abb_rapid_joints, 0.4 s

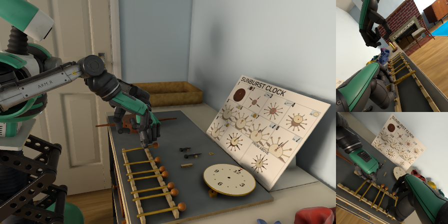R joints 113 105 -82 126 84 -71 23, 435 -404 164, 0 -1 -100, 100 0 0, 8, tips 17 31 107, 18 64 108, 7 43 74, -10 40 66, -22 39 60. L joints 92 -9 -87 59 111 -36 -39, 488 -317 61, 0 -37 -93, 1 93 -37, 0, tips 18 -36 106, 19 -53 108, 7 -44 65, -9 -41 57, -21 -40 52. Torso joints 164. Base. Camera 334 -1009 457, 30 89 -34, 95 -31 3
T_ROB_R: MoveAbsJ [113.3,104.9,-82.4,126.4,84.0,-71.5,23.0], vmax, fine, tool0;
T_ROB_R: g_MoveTo 7.8;
T_ROB_R: Set_thumb [17.3,30.6,106.5];
T_ROB_R: Set_index [17.7,63.7,107.5];
T_ROB_R: Set_middle [6.6,43.2,74.4];
T_ROB_R: Set_ring [-9.7,40.4,66.4];
T_ROB_R: Set_little [-21.6,39.0,59.6];
T_ROB_L: MoveAbsJ [92.2,-9.3,-87.0,59.0,110.5,-36.5,-39.2], vmax, fine, tool0;
T_ROB_L: g_MoveTo 0.0;
T_ROB_L: Set_thumb [17.9,-36.2,105.9];
T_ROB_L: Set_index [19.3,-53.1,108.0];
T_ROB_L: Set_middle [6.6,-43.8,64.8];
T_ROB_L: Set_ring [-9.4,-40.7,57.3];
T_ROB_L: Set_little [-20.9,-39.7,52.1];
Set_torso [163.7];
Set_base [0.0,0.0,0.0];

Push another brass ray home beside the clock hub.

T_ROB_R: MoveAbsJ [113.3,105.0,-82.3,126.4,84.1,-71.5,23.0], vmax, fine, tool0;
T_ROB_R: g_MoveTo 7.7;
T_ROB_R: Set_index [18.0,64.2,107.3];
T_ROB_R: Set_middle [6.6,43.3,74.6];
T_ROB_R: Set_ring [-9.7,39.9,66.1];
T_ROB_R: Set_little [-21.5,39.0,59.6];
T_ROB_L: MoveAbsJ [93.7,-9.0,-86.4,59.9,110.3,-37.2,-37.7], vmax, fine, tool0;
T_ROB_L: g_MoveTo 0.6;
T_ROB_L: Set_thumb [18.6,-41.0,104.0];
T_ROB_L: Set_index [20.0,-48.8,105.5];
T_ROB_L: Set_middle [6.6,-44.8,62.8];
T_ROB_L: Set_ring [-10.0,-43.3,55.6];
T_ROB_L: Set_little [-21.1,-41.1,51.2];
Set_base [0.1,0.2,0.0];
